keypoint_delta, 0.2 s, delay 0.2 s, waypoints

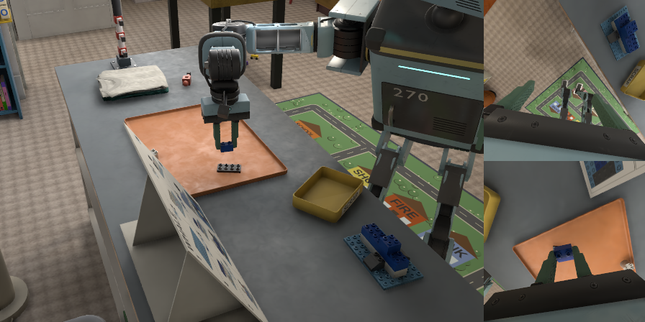R -40 664 1098, 0 100 0, -98 0 -22, 30. L 541 546 874, 0 100 0, -89 0 46, 110. Base. Camera 780, 0 55 84, 100 0 0

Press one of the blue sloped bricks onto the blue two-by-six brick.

R590500430471500494529500506 L500499500500501500500501500 B500500500
